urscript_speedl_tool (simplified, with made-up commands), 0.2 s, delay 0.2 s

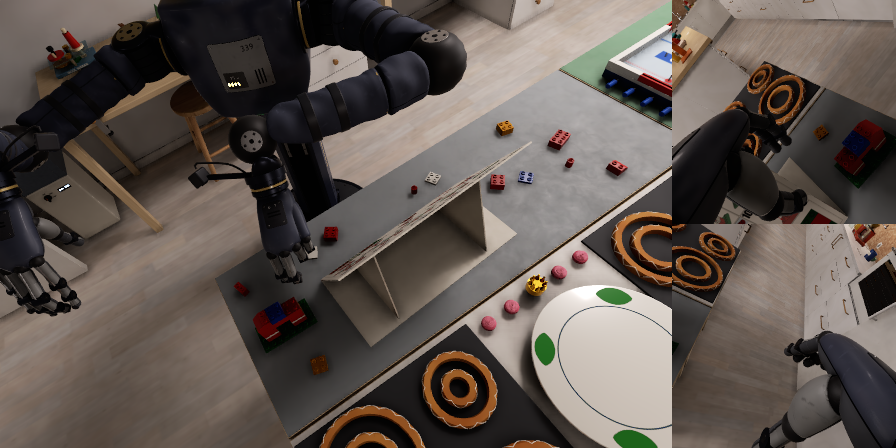R -504 461 263, 0 100 0, 29 0 -96, 96, tips 15 -12 123, 21 106 124, 4 106 125, -13 107 122, -28 104 102. L -185 579 315, 2 100 0, -20 1 98, 52, tips 15 -13 124, 24 -80 125, 6 -80 125, -10 -40 64, -22 -40 58. Base. Camera 796, -15 83 54, 98 17 0

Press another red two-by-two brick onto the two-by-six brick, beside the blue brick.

right: speedl(in_tool([0.000, 0.000, 0.000, 0.00, 0.00, 0.00]), a=5)
right: rq_move(0)
right: set_thumb([0.000, 0.000, 0.000])
right: set_index([0.000, 0.000, 0.000])
right: set_middle([0.000, 0.000, 0.000])
right: set_ring([0.000, 0.000, 0.000])
right: set_little([0.000, 0.000, 0.000])
left: speedl(in_tool([-0.194, 0.113, -0.088, 0.00, 0.00, 0.39]), a=5)
left: rq_move(115)
left: set_thumb([0.000, 0.000, 0.000])
left: set_index([0.000, 0.000, 0.000])
left: set_middle([0.000, 0.000, 0.000])
left: set_ring([0.000, 0.000, 0.000])
left: set_little([0.003, 0.006, 0.006])
set_base([0.000, 0.000, 0.00])
